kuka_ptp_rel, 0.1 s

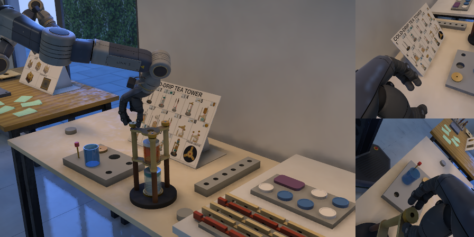R joints 61 73 -91 33 108 -101 -134, 431 -479 269, 1 1 -100, -29 96 0, 31, tips 15 24 124, 24 70 126, 6 69 125, -10 40 66, -21 39 59. L joints 26 33 -14 98 53 -107 -13, 464 157 396, -24 -35 -91, -82 58 0, 32, tips 15 -24 124, 24 -70 125, 6 -70 125, -10 -40 66, -21 -39 60. Torso joints 735. Base. Camera -240 -1643 772, 56 76 -35, 80 -60 -2

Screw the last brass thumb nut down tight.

R: GRIP(30.2)
L: GRIP(31.9)
